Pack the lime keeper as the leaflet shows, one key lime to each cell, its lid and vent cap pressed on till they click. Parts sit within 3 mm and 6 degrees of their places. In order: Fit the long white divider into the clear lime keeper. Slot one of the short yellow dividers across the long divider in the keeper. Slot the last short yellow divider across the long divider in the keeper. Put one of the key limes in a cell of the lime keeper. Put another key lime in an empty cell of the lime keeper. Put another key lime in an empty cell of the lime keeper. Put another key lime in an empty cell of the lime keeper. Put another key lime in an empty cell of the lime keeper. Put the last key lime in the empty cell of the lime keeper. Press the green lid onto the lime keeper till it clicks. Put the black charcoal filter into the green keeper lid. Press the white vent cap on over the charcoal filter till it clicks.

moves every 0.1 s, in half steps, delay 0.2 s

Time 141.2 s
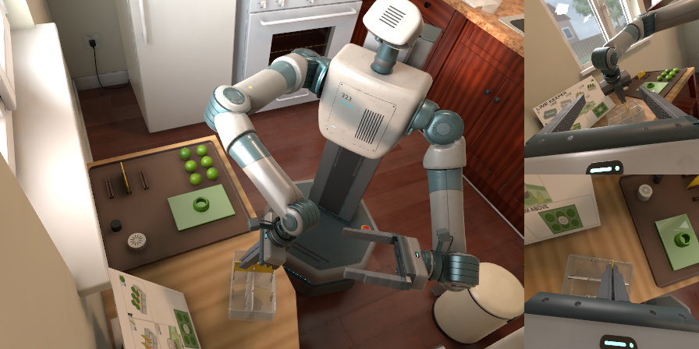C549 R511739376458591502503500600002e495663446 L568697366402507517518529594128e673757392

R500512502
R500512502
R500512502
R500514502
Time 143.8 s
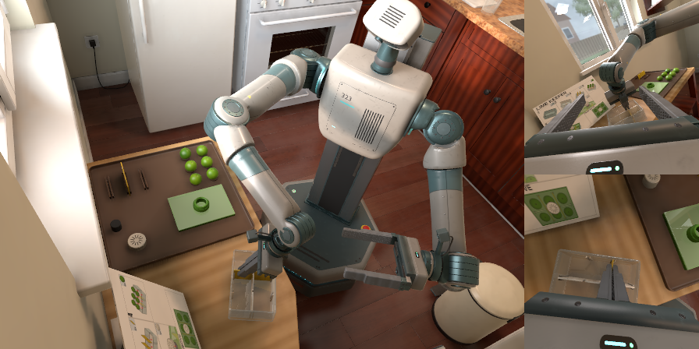C549 R511751376458591502503499600002e495671445 L568697366402507517518529594128e673757392

hold
R500492502
R500484504498500498500
R500462504
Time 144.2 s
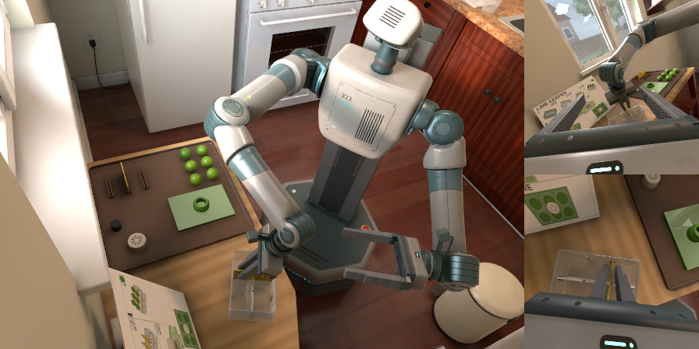C549 R511751376458591502503499600017e495671445 L568697366402507517518529594128e673757392

R498440504
R487426511500502500500
R474422522500508500504
R452438542500514500500
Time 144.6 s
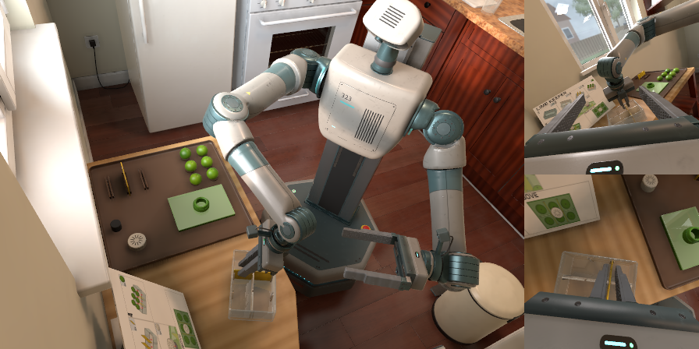C549 R511746376458591501503500600017e494668446 L568697366402507517518529594128e673757392

R431458560500522500500
R411480577500528500500
R398494586500534500505
R392500593502536502500
